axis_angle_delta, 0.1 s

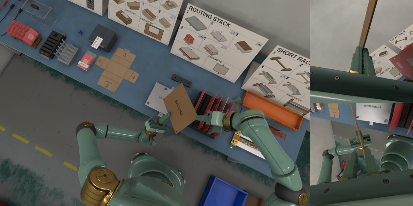R 464 34 328, -13 58 -80, 28 -76 -59, 17. L 440 150 186, 72 -32 62, 28 -69 -67, 2. Base. Camera 290 151 1101, 18 9 -98, 48 -87 0

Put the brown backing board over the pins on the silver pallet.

right position: 0.1 -1.9 -0.5; rotation: -0.59 -0.64 -0.49 7.2
left position: 0.3 0.5 -1.3; rotation: 0.58 0.60 0.55 8.2; gripper: 0.0
base: 0.0 0.0 0.0
